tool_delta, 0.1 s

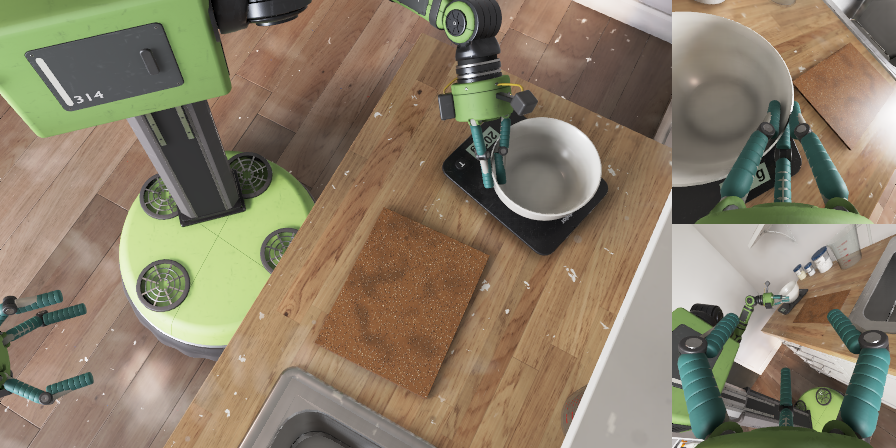R -286 750 156, 95 7 32, 31 13 -94, 102. L 232 922 416, 18 55 -82, -61 -59 -53, 12. Camera 996, 0 94 35, 100 0 0

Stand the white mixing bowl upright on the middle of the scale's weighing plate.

R500500500500500500501 L500500500500500500488
